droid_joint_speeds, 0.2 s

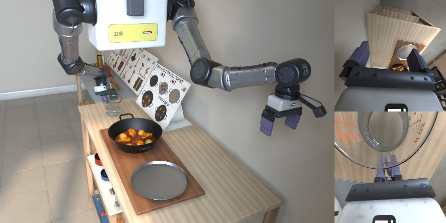R joints -41 2 -110 44 -61 -76 125, -380 -16 64, 32 10 -94, 30 -95 0, 10. L joints 54 -8 20 62 -23 -112 -15, 666 258 387, 0 1 -100, 0 -100 -1, 94. Torso joints 761. Base. Camera 1157 -384 786, -79 41 -45, 44 90 5

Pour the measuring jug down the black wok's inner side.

[0.00, 0.25, -0.14, 0.72, 0.08, -0.40, -0.35, 1.00, 0.01, 0.00, 0.00, 0.00, 0.00, -0.01, 0.00, 0.00, -0.004, 0.000, 0.000, 0.00]
